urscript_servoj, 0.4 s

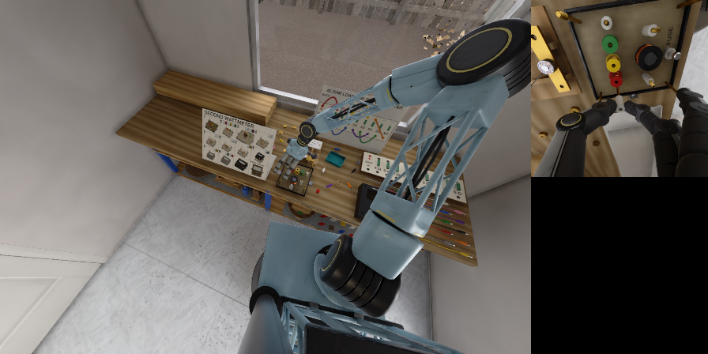R joints 24 50 47 122 -52 26 -100, 583 197 845, -1 24 -97, -93 36 10, 10, tips 0 -16 176, 30 101 173, 0 17 178, -30 100 174. Torso joints 529. Base. Camera 5 216 1663, 48 10 -87, 20 -98 0
servoj([0.4182, 0.8794, 0.8138, 2.1217, -0.9041, 0.4591, -1.7448])
rq_move(239)
set_thumb([0.000, -0.016, 0.176])
set_index([0.030, 0.101, 0.173])
set_middle([0.000, 0.017, 0.178])
set_ring([-0.030, 0.100, 0.174])
set_torso([0.529])
set_base([0.000, 0.000, 0.0000])

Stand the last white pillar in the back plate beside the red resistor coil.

servoj([0.4042, 0.8900, 0.7920, 2.1186, -0.9191, 0.4427, -1.7358])
rq_move(255)
set_thumb([0.000, -0.010, 0.174])
set_index([0.030, 0.101, 0.174])
set_middle([0.000, 0.008, 0.175])
set_ring([-0.030, 0.100, 0.173])
